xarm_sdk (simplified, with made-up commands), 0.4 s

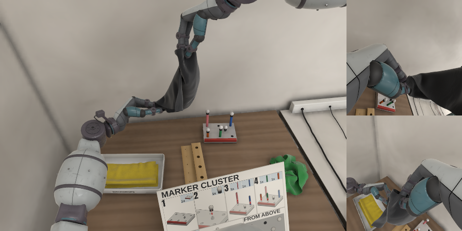R 694 58 573, -13 35 -93, 95 33 -1, 0, tips 22 51 150, 29 70 154, 6 69 153. L 756 164 328, -19 -98 -9, -98 19 -2, 0, tips 19 -46 154, 27 -63 155, 6 -59 154. Base. Camera 28 240 931, 73 -14 -66, -24 -97 -6
right.set_servo_cartesian([693.6, 58.3, 573.0, -179.6, -21.9, 108.9])
right.set_gripper_position(0)
right.move_thumb(22.3, 51.4, 150.4)
right.move_index(29.1, 69.7, 153.7)
right.move_middle(6.0, 68.6, 152.7)
left.set_servo_cartesian([755.8, 164.2, 327.8, -169.0, -85.0, -112.2])
left.set_gripper_position(0)
left.move_thumb(19.4, -46.3, 154.2)
left.move_index(26.8, -63.0, 154.8)
left.move_middle(5.9, -58.6, 154.0)
base.move(0.0, 0.0, 0.0)

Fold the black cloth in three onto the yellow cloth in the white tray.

right.set_servo_cartesian([688.4, 37.9, 556.9, -179.8, -24.0, 108.2])
right.move_thumb(23.7, 66.0, 144.5)
right.move_index(28.9, 56.9, 148.7)
right.move_middle(6.2, 65.4, 151.2)
left.set_servo_cartesian([763.2, 206.6, 376.5, -174.7, -71.8, -108.4])
left.set_gripper_position(3)
left.move_thumb(23.9, -74.3, 144.0)
left.move_index(28.5, -44.6, 147.3)
left.move_middle(6.7, -52.7, 150.3)
